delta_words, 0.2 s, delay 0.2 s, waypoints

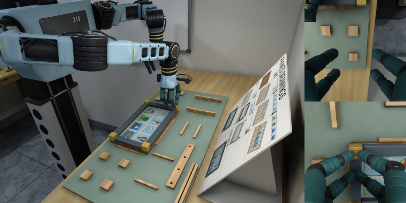R 42 436 724, 2 100 -1, -48 0 -88, 5, tips 18 -10 130, 19 11 131, -19 7 130, -19 -6 130. L 0 344 866, 0 100 0, -88 0 48, 50, tips 19 33 131, 19 -33 131, -19 -33 131, -19 33 131. Base. Camera 492, -4 50 86, 100 9 0

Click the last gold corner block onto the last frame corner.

R left 1 up 14 near 1 tipaway 0 open 45t500477501i500522500m500526502r500473502 L down 1 tipaway 0 open 1t500500500i500500501m500500500r500500500 B500500500
